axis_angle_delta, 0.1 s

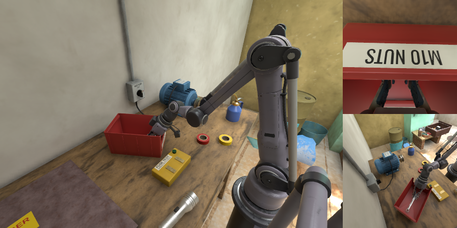R 486 30 26, 51 30 -81, -51 86 0, 14. Camera 54 409 528, 51 -68 -53, -80 -60 0

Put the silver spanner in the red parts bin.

position: 0.0 0.0 -0.1; rotation: -0.61 0.79 0.00 0.5; gripper: 2.8
